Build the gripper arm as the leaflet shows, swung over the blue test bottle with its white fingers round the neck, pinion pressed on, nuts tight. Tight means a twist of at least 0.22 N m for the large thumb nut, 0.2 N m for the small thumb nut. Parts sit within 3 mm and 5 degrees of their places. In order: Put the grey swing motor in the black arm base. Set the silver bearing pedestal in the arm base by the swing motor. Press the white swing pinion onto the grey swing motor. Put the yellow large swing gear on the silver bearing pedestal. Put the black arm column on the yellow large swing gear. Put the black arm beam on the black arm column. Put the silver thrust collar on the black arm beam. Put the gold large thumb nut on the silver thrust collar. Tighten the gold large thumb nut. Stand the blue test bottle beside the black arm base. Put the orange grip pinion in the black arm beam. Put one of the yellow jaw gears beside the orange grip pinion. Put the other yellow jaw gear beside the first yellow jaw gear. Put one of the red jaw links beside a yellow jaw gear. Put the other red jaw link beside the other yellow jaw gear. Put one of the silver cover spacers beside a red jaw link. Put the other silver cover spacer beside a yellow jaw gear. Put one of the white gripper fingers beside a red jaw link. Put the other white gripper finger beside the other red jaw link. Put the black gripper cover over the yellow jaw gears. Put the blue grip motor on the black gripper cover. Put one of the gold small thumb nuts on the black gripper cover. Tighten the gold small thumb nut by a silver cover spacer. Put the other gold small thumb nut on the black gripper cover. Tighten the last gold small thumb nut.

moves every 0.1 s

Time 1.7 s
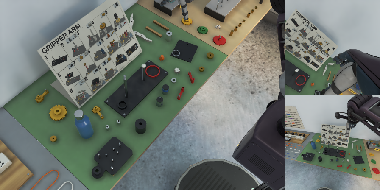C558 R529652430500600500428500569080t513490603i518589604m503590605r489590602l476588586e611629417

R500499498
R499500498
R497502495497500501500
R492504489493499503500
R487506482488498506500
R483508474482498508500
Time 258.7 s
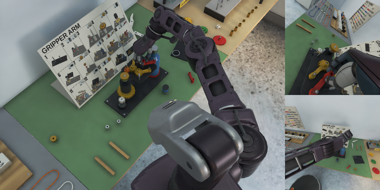C558 R504711425502600500413502450006t513529604i520548605m505549605r492536548l481535544e546651380

hold
R500500498
hold
hold
R500502499
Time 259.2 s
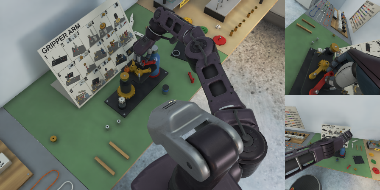C558 R504712425502600500413502450006t513529604i520548605m505549605r492536548l481535544e546651380

R500507498499500500500
R500510496498500500500
R500508498e484506496
R500505498500500500500t502508498m499496499e488503497
R499502499t503510497i500498500r500500499l500500499
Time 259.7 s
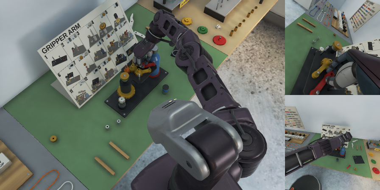C558 R504716425502600498413501450006t512529604i519547604m505549605r492536548l481535544e540655379

R500501498t502508498
Rt501507498m500497499
R500500498
Rt501505498i500498499m501498499l501500501
Rt501503499m501499499r500500501
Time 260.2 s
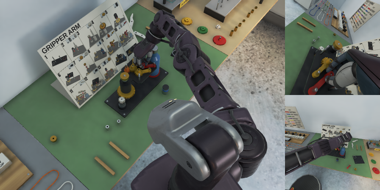C558 R504716425502600499413501450006t513530604i520548605m505549605r492536547l481535543e539656378

Ri500499500r500499502l501499502
Rt501506499i499498500m500498499r500499502
R500499497t501510497i499497499m500496498r500500501l500500501
R500499497501499500500i499496499r500501499l500501499
R500499497t501509498
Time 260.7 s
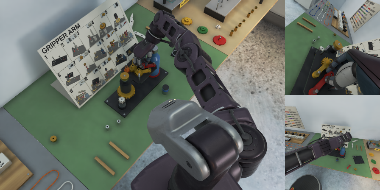C558 R504716425502600499414501450006t513529604i520547605m505549605r492535549l482535544e540655379

R500499497500499500500t501507498i500498499m500496499
Rt502506498
Rt502505499i500499500m500497500r500500501l500499501
Rt502504499i499500500m500498499r500499502l500499502
Rt501503499i499500500m500499499l500500501
Rt500501500i500500499r500500499l500501500
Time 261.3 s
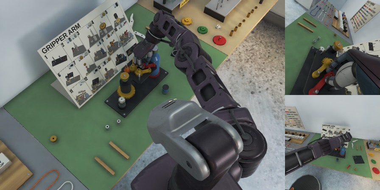C558 R504716424502600499414501449007t513528605i520548605m505550605r492535549l482535545e540655378

Rt500499500i501500500m500501500l500501499
Rt500497500i501503500m500503500
Rt500495500i500505500m500505500
Rt500494500i500507500m500506500r500499502l500500501
Rt500494499r500498503l501498503
Ri500504500m500502500r500499505l500499503
